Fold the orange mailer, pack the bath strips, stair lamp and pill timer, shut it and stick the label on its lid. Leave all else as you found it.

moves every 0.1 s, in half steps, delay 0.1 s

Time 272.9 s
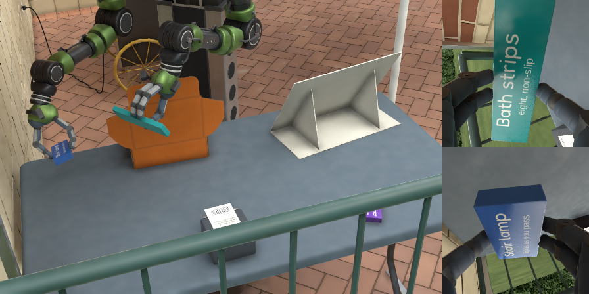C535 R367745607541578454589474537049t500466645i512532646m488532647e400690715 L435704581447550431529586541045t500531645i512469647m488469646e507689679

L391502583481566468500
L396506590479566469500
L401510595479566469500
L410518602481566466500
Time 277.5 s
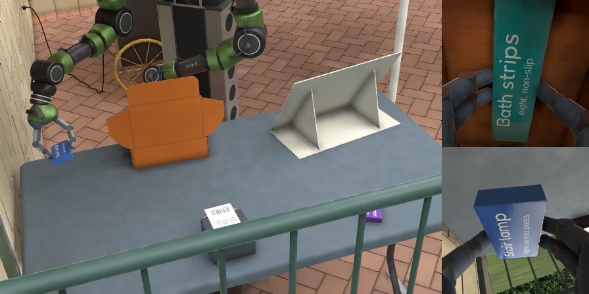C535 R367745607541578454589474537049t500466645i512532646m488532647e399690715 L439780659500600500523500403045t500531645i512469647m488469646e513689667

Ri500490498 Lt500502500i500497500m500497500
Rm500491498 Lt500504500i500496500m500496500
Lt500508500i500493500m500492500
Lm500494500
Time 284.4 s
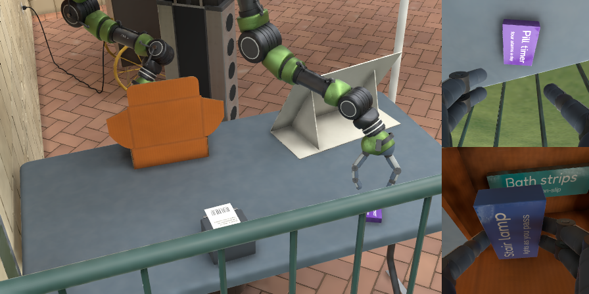C535 R428757658510590457597500523050t500466645i512532646m488532646e369683729 L594760570491590457598500479063t500541645i512460647m488460647e519686651

hold
L498498500
L496498501
hold
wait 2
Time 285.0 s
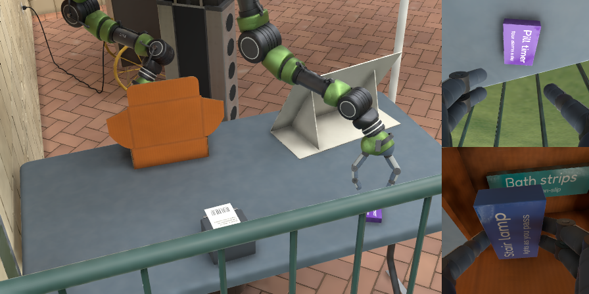C535 R428757657510590457597500523050t500466645i512532646m488532646e369683729 L594760569491590458598500479063t500541645i512460647m488460647e519686651

R498532502
R500562502
R500586502
R500588502
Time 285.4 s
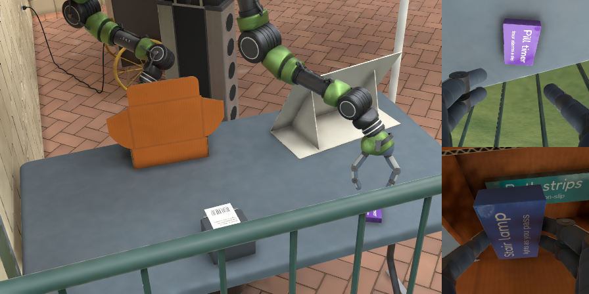C535 R428763657510590457597500523050t500466645i512532646m488532646e370684728 L593760569491590457598500479063t500541645i512460647m488460647e519686651

R498576502
R498554502
R498530502
hold
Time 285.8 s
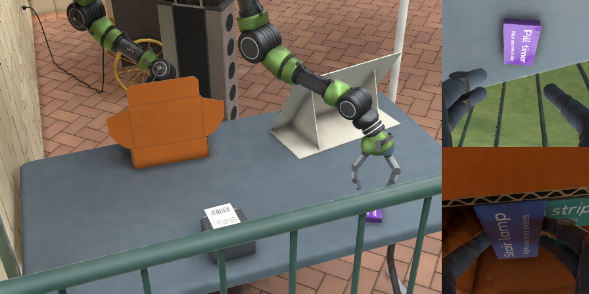C535 R428775657510590457597500523050t500466645i512532646m488532646e374686726 L594760569491590458598500479063t500541645i512460647m488460647e519686651

hold
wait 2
R498500502t500506499i500495499m500496499 Lt500508500i500492500m500492500
Rt500501500i500499500m500499500 Lt500510500i500490500m500490500
Rt500499500i500501500m500501500
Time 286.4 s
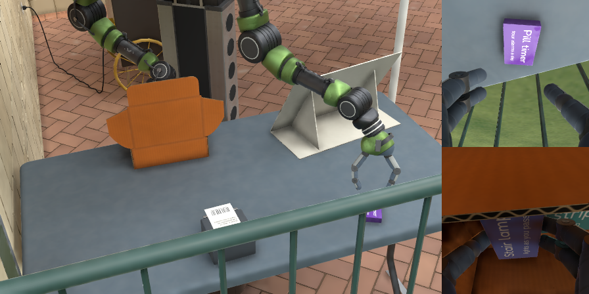C535 R428776657510590457597500523050t500466645i512533646m488533646e374686725 L593760569491590457598500479067t500543645i512459647m488459647e519686651

Rt500497500i500503500m500503500
Rt500496500i500504500m500504500
Rt500492500i500508500m500508500 Lt500501500
Rt500494500i500509500
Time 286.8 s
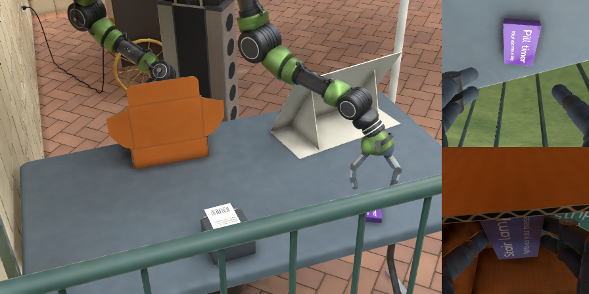C535 R428776657510590457597500523056t500463645i512535646m488536646e374686725 L594760569491590457598500479083t500550645i512451647m488451647e519686651

Ri500509500
hold
Ri500504501
R500484500i500500501
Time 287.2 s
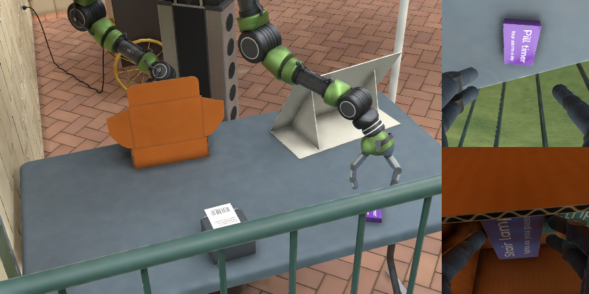C535 R428776658510590457597500523069t500457645i512545646m488542646e374686725 L594760569491590457598500479083t500551645i512451647m488451647e519686651

R500456500i500498500
R500430500i500497500
R498414502
R498410502
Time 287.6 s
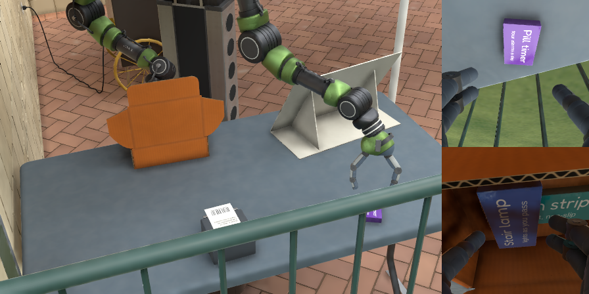C535 R428770657510590457597500523069t500457645i512544646m488542646e372685727 L594760569491590457598500479083t500551645i512451647m488451647e519686651

R498408502i500499500
R498426502
R498454502
hold
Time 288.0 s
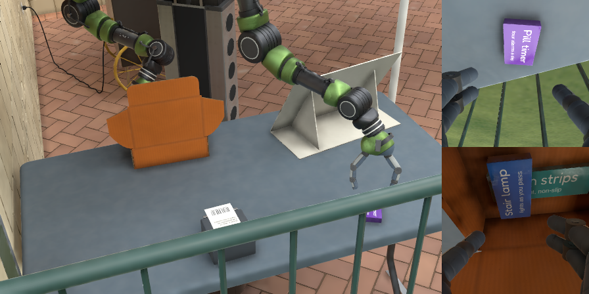C535 R428755657510590457597500523069t500457645i512543647m488542646e368683729 L593760569491590457598500479083t500551645i512451647m488451647e519686651

hold
hold
hold
L500526500500498500500t500495500i500504500m500505500
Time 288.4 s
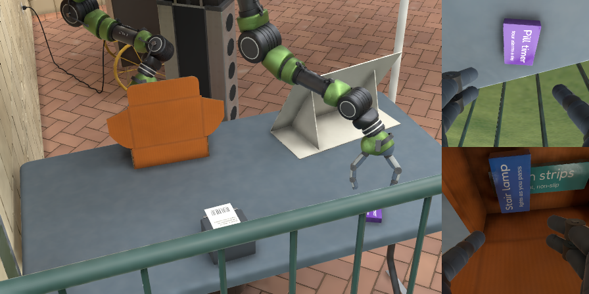C535 R428753657510590457597500523069t500457645i512543647m488542646e368683729 L594760569491590457598500479083t500551645i512451647m488451647e519686651

L500556500500496500500
L500578498500494500500t500495500m500505500
L502584500t500499500i500500499m500501500
L502576500498496498500t500495500i500503500m500503500
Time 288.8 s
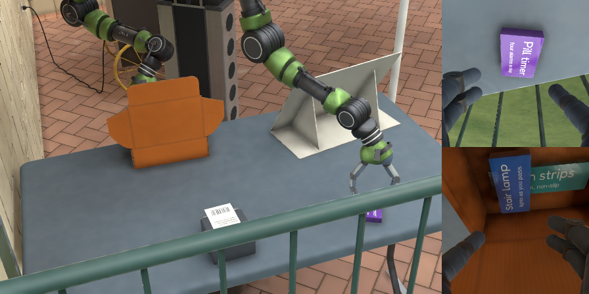C535 R428753658510590457597500523069t500457645i512543647m488542646e368683729 L594770569491590457598500481074t500546645i512454647m488455647e521685649

L500564502t500498500m500502500
L498540502t500495500i500504500m500504500
Lt500501500i500501500m500501500
L498504502t500501500
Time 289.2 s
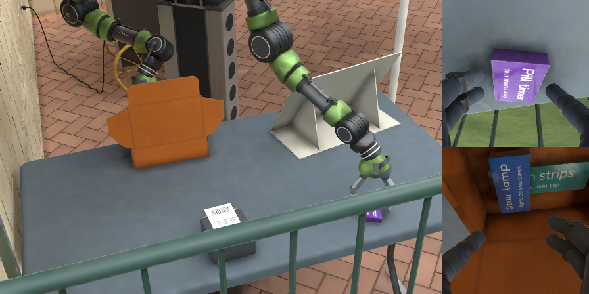C535 R428753657510590457597500523069t500457645i512543647m488542646e368683729 L594780569492590457598500482068t500542645i512457647m488458647e527682644

L498498502500500500500m500499500
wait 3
Lt500495500i500505500m500505500
hold
Lt500495500i500505500m500505500
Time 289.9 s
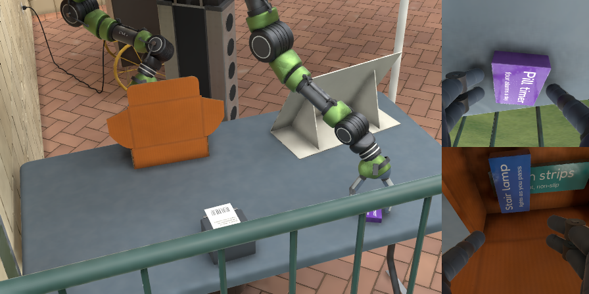C535 R428753657510590457597500523069t500457645i512543647m488542646e368683729 L594780569492590457598500482068t500543645i512458647m488458647e527682644

Lt500495500i500505500m500505500
L500498500t500495500i500505500m500505500
Lt500495500i500505500m500505500
Lt500495500i500505500m500505500
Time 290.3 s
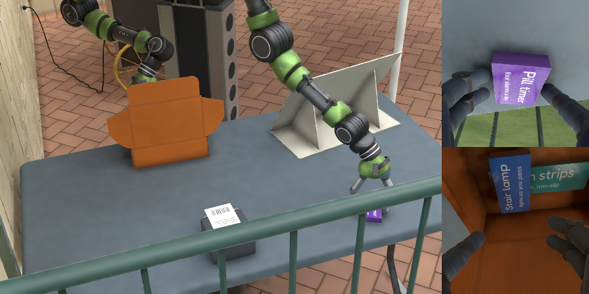C535 R428753657510590457597500523069t500457645i512543647m488542646e368683729 L594780569492590457598500482055t500536645i512464647m488465647e527682644

Lt500495500i500505500m500505500
Lt500500499i500505500m500501500
Lt500495499i500504499m500503499
Lt500490498i500507499m500507499
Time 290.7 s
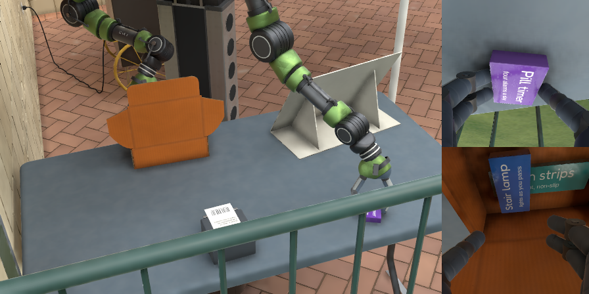C535 R428753657510590457597500523069t500457645i512543647m488542646e368683729 L594780569492590457598500482049t500534645i512468647m488468647e527682644

Lt500485497i500509498m500510498
Li500510498
Li500511498m500511498
L498490502
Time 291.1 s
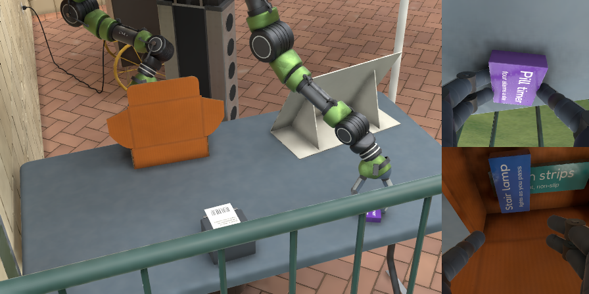C535 R428753657510590457597500523069t500457645i512543647m488542646e368683729 L594780569492590457598500482046t500532645i512468647m488469647e527682644

L498476502
L498448502
L498414502i500512497m500508498
L498408502
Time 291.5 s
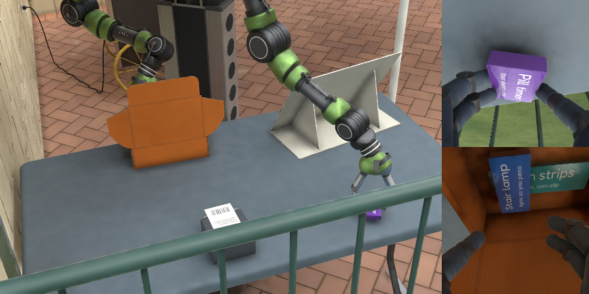C535 R428753657510590457597500523069t500457645i512543647m488542646e368683729 L594775569492590457598500482044t500531645i512467647m488472646e525683646

L498434502
L498468502
hold
hold
